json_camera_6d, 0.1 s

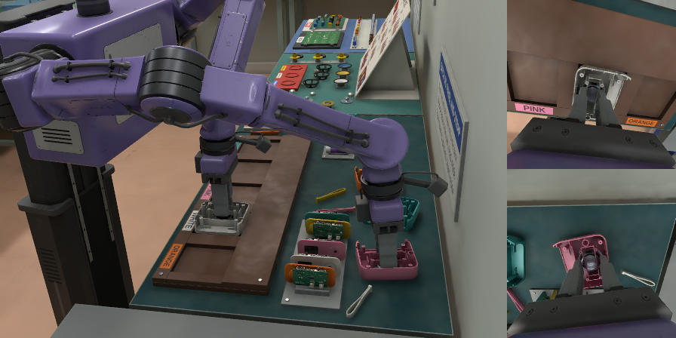R 231 147 985, 15 89 43, -4 44 -90, 32. L -60 75 1143, 5 91 42, -21 42 -88, 20. Base. Camera 618, -6 -89 -44
{"right": {"position": [0.231, 0.147, 0.985], "rotation": [0.988, -0.113, -0.103, -0.043, 0.442, -0.896], "gripper": 0.032}, "left": {"position": [-0.060, 0.075, 1.143], "rotation": [0.976, 0.039, -0.214, -0.211, 0.417, -0.884], "gripper": 0.020}, "base": [0.000, 0.000, 0.000]}

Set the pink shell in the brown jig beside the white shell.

{"right": {"position": [0.232, 0.148, 0.985], "rotation": [0.988, -0.112, -0.103, -0.043, 0.442, -0.896], "gripper": 0.000}, "left": {"position": [-0.061, 0.081, 1.145], "rotation": [0.976, 0.037, -0.215, -0.209, 0.443, -0.872], "gripper": 0.000}, "base": [0.000, 0.000, 0.000]}
